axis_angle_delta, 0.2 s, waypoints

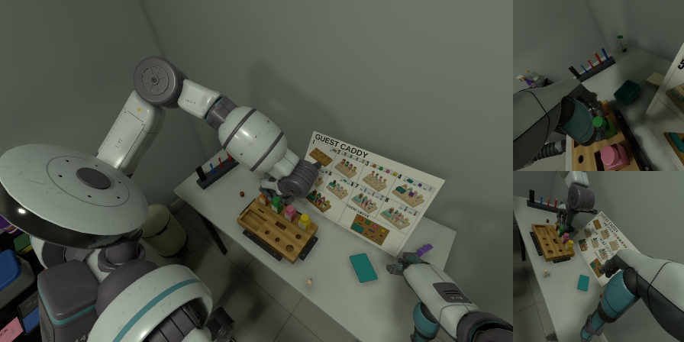R 454 -566 1064, 0 1 -100, 83 56 0, 119, tips 21 -14 152, 30 130 154, 6 130 155. L 591 -122 907, 0 0 -100, -1 -100 0, 22, tips 21 -37 153, 34 -78 155, 9 -79 155. Camera 221 -454 1634, 45 50 -74, 63 -76 -13

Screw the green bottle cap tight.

right position: 0.0 0.0 0.0; thumb: 0.0 0.0 0.0; index: 0.0 0.0 0.0
left position: 0.0 0.1 -0.1; rotation: 0.20 0.68 -0.70 0.7; gripper: 0.6; thumb: 0.0 -0.2 0.0; index: -0.1 0.1 -0.1; middle: 0.0 0.1 -0.1
